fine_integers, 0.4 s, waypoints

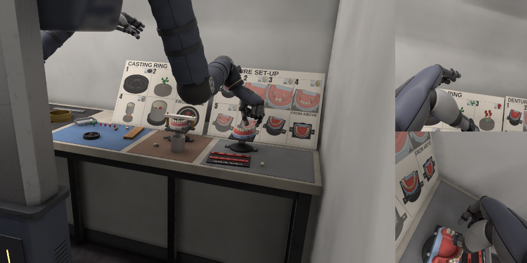R 485 -422 102, 5 -5 -100, -21 -98 4, 11, tips 15 29 125, 15 65 125, 7 44 74, -10 41 65, -21 39 59. L 562 36 394, 39 -74 -55, -92 -26 -29, 96, tips 15 12 123, 21 -106 124, 4 -106 125, -13 -107 122, -28 -104 102. Base. Camera -594 -497 410, 92 23 -31, 25 -97 3
48534,-42217,10230,30784,-3215,778,1067,1477,2859,12452,1534,6487,12534,660,4364,7367,-960,4070,6537,-2127,3907,5947,56173,3589,39432,18756,-16548,12564,9600,1504,1198,12309,2111,-10565,12424,398,-10619,12530,-1256,-10690,12154,-2815,-10437,10222,0,0,0

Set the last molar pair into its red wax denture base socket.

41051,-45219,10230,30782,-3218,775,1050,1482,2928,12451,1488,6522,12579,655,4399,7356,-963,4017,6565,-2083,3915,5903,56042,3567,39375,18752,-16551,12572,9600,1503,1195,12310,2112,-10562,12425,398,-10616,12531,-1257,-10692,12153,-2815,-10435,10223,-4,-6,-4
